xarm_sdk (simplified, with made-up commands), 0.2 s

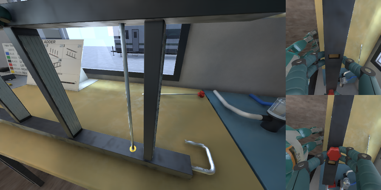R 342 -16 330, 0 0 -100, 98 -22 0, 23, tips 0 -21 145, 12 20 146, -12 19 146. L 414 137 304, 0 -27 -96, 90 -41 12, 36, tips 0 27 145, 12 -26 146, -12 -26 146. Base. Head -10 30. Camera 197 -16 268, 85 -15 -50, -17 -98 0
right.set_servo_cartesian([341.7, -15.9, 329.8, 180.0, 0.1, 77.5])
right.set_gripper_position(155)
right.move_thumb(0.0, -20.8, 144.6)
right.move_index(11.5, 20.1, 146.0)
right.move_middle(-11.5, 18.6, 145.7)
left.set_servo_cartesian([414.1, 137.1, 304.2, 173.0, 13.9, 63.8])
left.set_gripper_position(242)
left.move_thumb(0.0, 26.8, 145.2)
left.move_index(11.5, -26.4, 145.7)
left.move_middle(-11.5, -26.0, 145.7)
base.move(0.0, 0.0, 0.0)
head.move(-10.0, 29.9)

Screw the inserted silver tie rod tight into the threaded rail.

right.set_servo_cartesian([341.9, -14.9, 330.9, 180.0, 0.1, 64.2])
right.set_gripper_position(55)
right.move_thumb(0.0, 10.3, 128.4)
right.move_index(11.5, -5.9, 135.1)
right.move_middle(-11.5, -2.6, 136.7)
left.set_servo_cartesian([413.2, 137.0, 306.4, 172.8, 14.0, 64.0])
left.set_gripper_position(144)
left.move_thumb(0.0, -5.1, 131.8)
left.move_index(11.5, 2.2, 133.9)
left.move_middle(-11.5, 1.2, 135.1)
base.move(0.1, 0.2, 0.0)
